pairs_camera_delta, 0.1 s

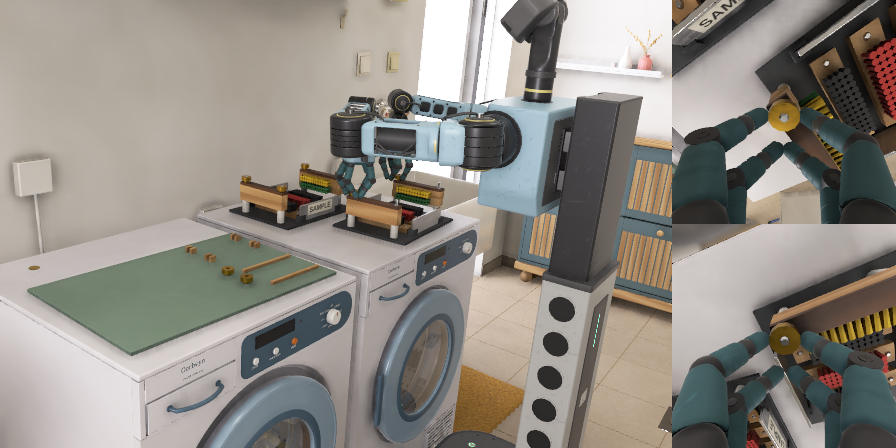R 175 -149 1988, -6 95 31, 56 29 -78, 26, tips 19 -20 131, 19 22 131, -19 11 131, -19 -8 131. L 54 -88 1778, -6 95 31, 93 -6 36, 26, tips 19 21 131, 19 -21 131, -19 -7 131, -19 7 131. Base. Camera 1420, 6 -95 -30

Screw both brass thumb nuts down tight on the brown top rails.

R: position x=+0 y=+0 z=+0 rotation rx=+0.0 ry=-0.4 rz=-0.1 grip=-19 thumb thumb_x=+0 thumb_y=+11 thumb_z=-4 index index_x=+0 index_y=-16 index_z=-6 middle middle_x=+0 middle_y=-13 middle_z=-6 ring ring_x=+0 ring_y=+14 ring_z=-7 | L: position x=-1 y=+0 z=-1 rotation rx=-0.1 ry=-0.4 rz=-0.1 grip=-19 thumb thumb_x=+0 thumb_y=-24 thumb_z=-11 index index_x=+0 index_y=+33 index_z=-17 middle middle_x=+0 middle_y=+30 middle_z=-21 ring ring_x=+0 ring_y=-31 ring_z=-22 | base forward=+0 left=+0 turn_left=+0.0
